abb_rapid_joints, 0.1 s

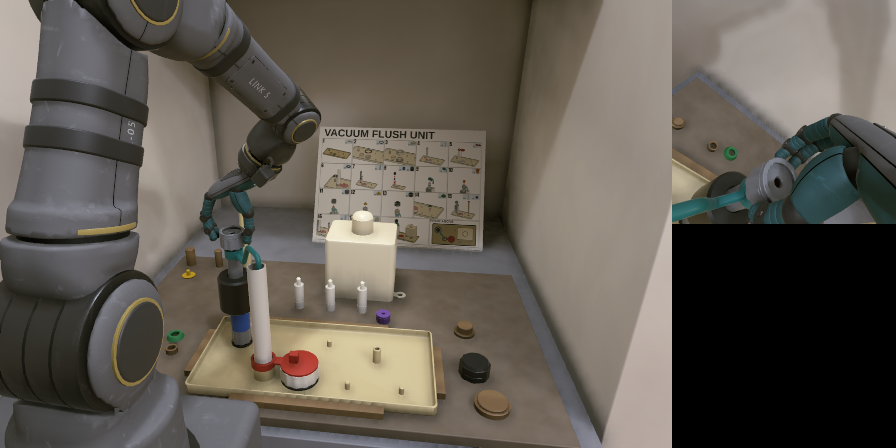R joints 4 15 -11 109 44 67 -116, 435 15 224, 0 -1 -100, 19 98 -1, 43, tips 13 12 105, 18 67 105, 3 67 105. Torso joints 573. Base. Camera -222 -237 541, 91 12 -40, 13 -99 0
MoveAbsJ [3.8,15.4,-11.2,108.6,44.0,66.5,-116.0], vmax, fine, tool0;
g_MoveTo 42.9;
Set_thumb [13.2,11.6,104.8];
Set_index [18.0,67.0,105.3];
Set_middle [3.2,67.3,105.4];
Set_torso [572.6];
Set_base [0.0,0.0,0.0];

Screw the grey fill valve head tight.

MoveAbsJ [4.5,28.1,-6.6,90.3,30.7,88.3,-138.1], vmax, fine, tool0;
g_MoveTo 39.7;
Set_thumb [13.2,13.6,104.8];
Set_index [18.0,65.0,105.3];
Set_middle [3.2,64.3,105.4];
